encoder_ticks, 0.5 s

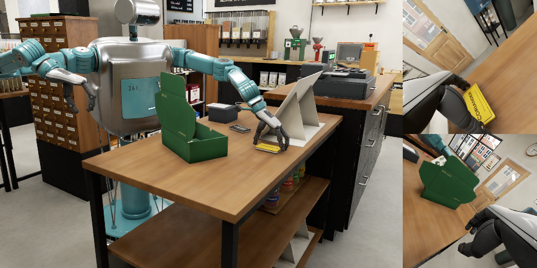R joints 78 83 -55 100 117 -61 -36, 499 -373 203, 14 15 -98, 65 73 21, 33, tips 15 23 125, 21 71 126, 4 71 125. L joints 92 18 -96 42 60 -54 57, 741 243 23, 0 0 -100, -94 -33 0, 96, tips 15 12 123, 21 -104 125, 4 -107 125. Torso joints 243. Base. Camera 1512 -651 425, -77 57 -30, 59 81 0
2935,2995,1418,3189,3377,1351,1634,33,15,23,125,21,71,126,4,71,125,3098,2255,951,2528,2735,1433,2691,96,15,12,123,21,-104,125,4,-107,125,243,0,0,2048

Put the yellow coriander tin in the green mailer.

2934,2995,1418,3189,3377,1351,1634,33,15,23,125,21,71,126,4,71,125,3090,2251,952,2519,2731,1442,2692,83,15,-2,125,21,-96,126,4,-98,125,243,0,0,2048
